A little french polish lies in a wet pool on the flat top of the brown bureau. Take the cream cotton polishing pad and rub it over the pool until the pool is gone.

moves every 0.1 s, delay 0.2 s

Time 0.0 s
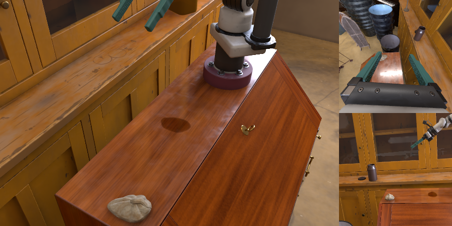C539 R482567402452556433420504560080

hold
R499500499
R497501494499501500500
R494502485498502499500
R490504474497503499500
R487508465496504499500
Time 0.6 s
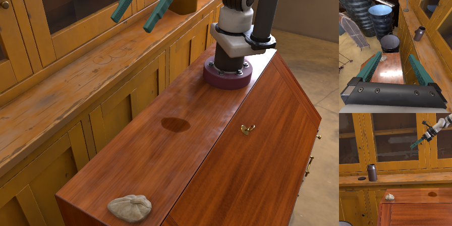C539 R481567401451556433421505561080

R486514457495506498500
R487521450495508498500
R490529447496510498500
R495538446497511498500
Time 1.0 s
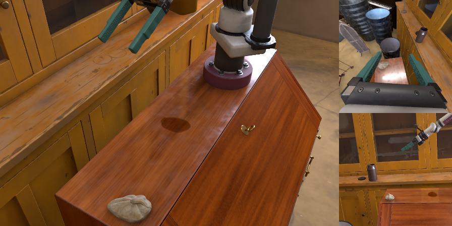C539 R475573385448554433426510566080

R501547449499511499500
R507556454501511500500
R513563462502512500500
R518565471503512501500
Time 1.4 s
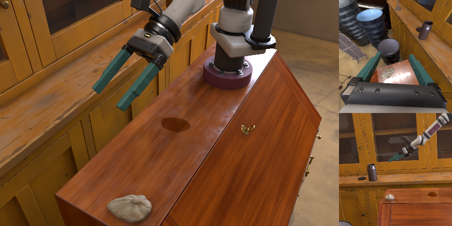C539 R474591363439554442438513577080

R521564481505510502500
R523560489505509502500
R522552496505508502500
R519543500505506502500
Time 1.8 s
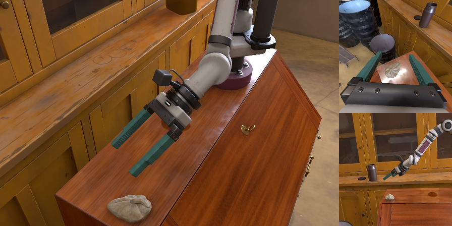C539 R481618353430556456451507587080

R514531502504504502500
R509518502
R504507501
R501502500
